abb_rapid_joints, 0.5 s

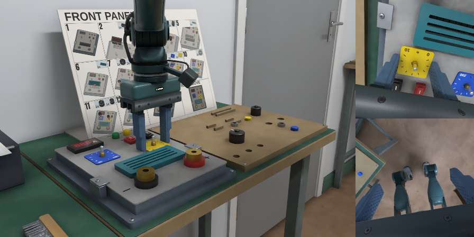R joints 113 26 -91 99 -68 95 -105, 412 -63 270, 0 0 -100, 0 -100 0, 110. L joints 35 105 -64 106 96 -60 36, 279 541 31, 0 0 -100, -56 83 0, 49. Torso joints 367. Base. Camera -338 581 269, 94 -14 -30, -15 -99 -1
T_ROB_R: MoveAbsJ [113.2,25.6,-91.1,99.5,-67.8,95.3,-105.4], vmax, fine, tool0;
T_ROB_R: g_MoveTo 110.0;
T_ROB_L: MoveAbsJ [35.3,105.5,-64.5,106.2,95.5,-59.9,36.2], vmax, fine, tool0;
T_ROB_L: g_MoveTo 48.8;
Set_torso [366.7];
Set_base [0.0,0.0,0.0];

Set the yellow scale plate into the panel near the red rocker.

T_ROB_R: MoveAbsJ [113.2,25.6,-91.1,99.4,-67.8,95.3,-105.4], vmax, fine, tool0;
T_ROB_L: MoveAbsJ [35.2,105.3,-64.6,106.1,95.3,-59.7,36.3], vmax, fine, tool0;
T_ROB_L: g_MoveTo 63.8;
Set_base [-0.1,-0.1,0.0];
